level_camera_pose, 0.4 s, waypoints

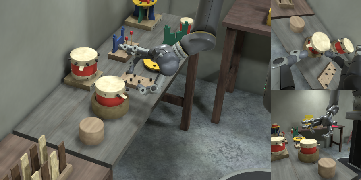R 27 884 1289, -78 62 -3, -37 -42 83, 51, tips 0 -36 162, 30 125 157, 0 39 169, -30 124 157. Camera 1021, 2 58 81, 100 -3 0
R507721572422562497463458583051t500500500i500500500m500500500r500500500

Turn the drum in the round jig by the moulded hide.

R502719570445583508452461579118t500464513m500531509
